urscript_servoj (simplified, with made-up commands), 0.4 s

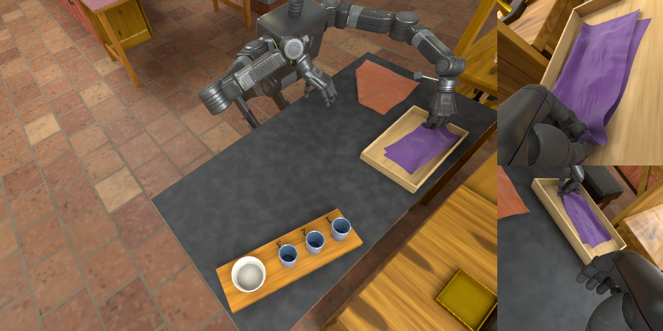R joints 111 68 -68 133 -87 82 -140, 381 -200 176, 0 1 -100, 88 47 0, 70, tips 15 4 125, 21 89 126, 3 89 126, -13 90 122, -27 92 108. L joints 97 24 -88 54 103 -54 -24, 694 113 25, 3 -3 -100, -65 76 -4, 0, tips 15 -39 126, 21 -51 126, 3 -49 126, -12 -47 122, -28 -49 109. Torso joints 197. Base. Camera 889 -853 892, -50 30 -81, 63 77 -10
right: servoj([1.9338, 1.1901, -1.1855, 2.3195, -1.5118, 1.4327, -2.4401])
right: rq_move(68)
right: set_thumb([0.015, 0.004, 0.125])
right: set_index([0.021, 0.089, 0.126])
right: set_middle([0.003, 0.089, 0.126])
right: set_ring([-0.013, 0.090, 0.122])
right: set_little([-0.027, 0.092, 0.108])
left: servoj([1.6933, 0.4271, -1.5316, 0.9458, 1.7981, -0.9447, -0.4262])
left: rq_move(255)
left: set_thumb([0.015, -0.039, 0.126])
left: set_index([0.021, -0.051, 0.126])
left: set_middle([0.003, -0.049, 0.126])
left: set_ring([-0.012, -0.047, 0.122])
left: set_little([-0.028, -0.049, 0.109])
set_torso([0.197])
set_base([0.000, 0.000, 0.0000])

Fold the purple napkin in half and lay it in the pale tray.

right: rq_move(69)
right: set_middle([0.004, 0.089, 0.126])
right: set_little([-0.027, 0.091, 0.108])
left: servoj([1.6919, 0.4269, -1.5318, 0.9447, 1.7981, -0.9442, -0.4271])
left: rq_move(254)
left: set_thumb([0.018, -0.065, 0.115])
left: set_index([0.020, -0.037, 0.120])
left: set_middle([0.005, -0.041, 0.122])
left: set_ring([-0.012, -0.048, 0.122])
set_base([0.000, 0.000, 0.0003])
